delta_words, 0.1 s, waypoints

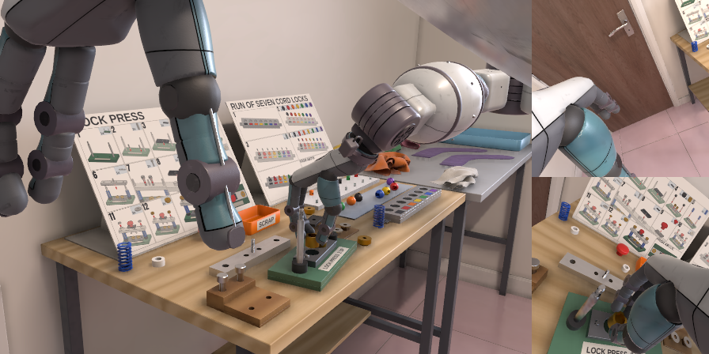R 92 314 843, -1 100 0, -73 -1 69, 17, tips 21 39 153, 34 77 154, 9 77 154. L -86 80 268, 0 100 0, 88 0 -47, 119, tips 22 14 152, 30 -130 154, 6 -130 154. Base. Camera 387, 0 24 97, 100 -2 0

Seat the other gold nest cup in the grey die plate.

R right 1 down 4 near 1 tipaway 0 close 14t500507498i499497499m501498500 L right 0 B500500500
